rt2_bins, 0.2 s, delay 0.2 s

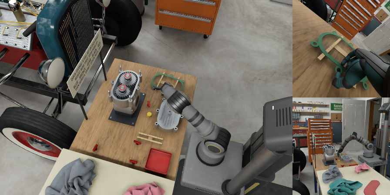R 405 -385 726, 16 -2 -99, -12 -99 0, 13, tips 14 20 90, 14 56 91, 5 36 60. Base. Camera 268 551 2028, 15 -54 -83, -96 -28 1

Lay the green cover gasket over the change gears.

0 128 128 138 128 128 128 221 128 128 128 128 128 128 128 128 127 128 128 128
